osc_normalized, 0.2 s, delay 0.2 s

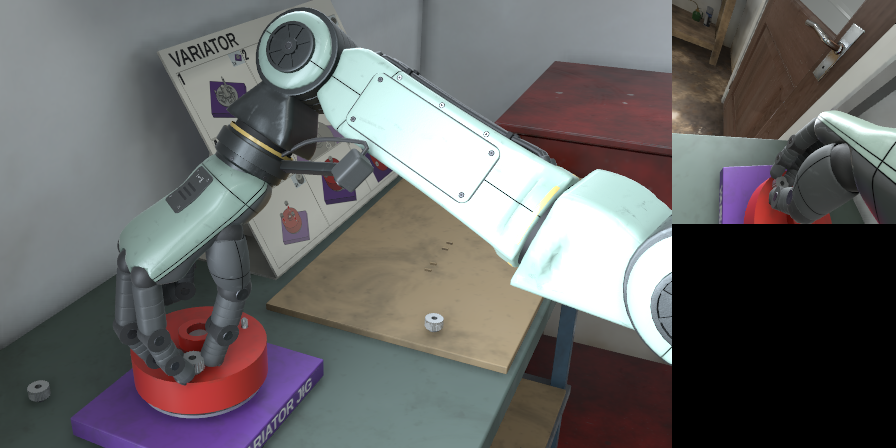R 610 25 892, -1 0 -100, 58 82 0, 10, tips 19 41 148, 31 69 150, 8 71 149, -13 49 75. Camera 238 451 1278, 44 -79 -43, -88 -48 0

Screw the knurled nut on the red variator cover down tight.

[0.000, 0.002, 0.002, 0.003, 0.000, -0.429, 1.00, 0.000, 0.000, 0.000, 0.000, 0.000, 0.000, 0.000, 0.000, 0.000, 0.000, 0.003, -0.011]
